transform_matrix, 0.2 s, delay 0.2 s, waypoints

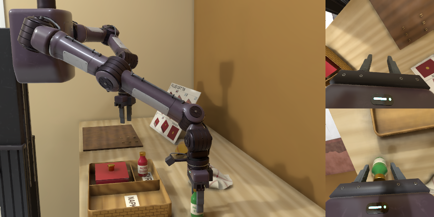R 595 -418 43, 0 0 -100, -8 100 0, 63. L 331 229 167, 0 0 -100, 51 86 0, 45. Base. Camera 458 -1514 573, 3 98 -20, 100 -3 -1
right matrix: -0.996 -0.084 -0.001 0.595 -0.084 0.996 -0.002 -0.418 0.001 -0.002 -1.000 0.043; gripper: 0.063
left matrix: -0.859 0.512 0.002 0.331 0.512 0.859 -0.001 0.229 -0.002 0.000 -1.000 0.167; gripper: 0.045
base: 0.000 0.000 0.000

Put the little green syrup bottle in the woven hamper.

right matrix: -0.996 -0.084 0.001 0.595 -0.084 0.996 0.002 -0.419 -0.001 0.002 -1.000 0.043; gripper: 0.059
left matrix: -0.853 0.522 0.004 0.331 0.522 0.853 -0.002 0.229 -0.004 0.000 -1.000 0.166
base: 0.000 0.000 -0.001
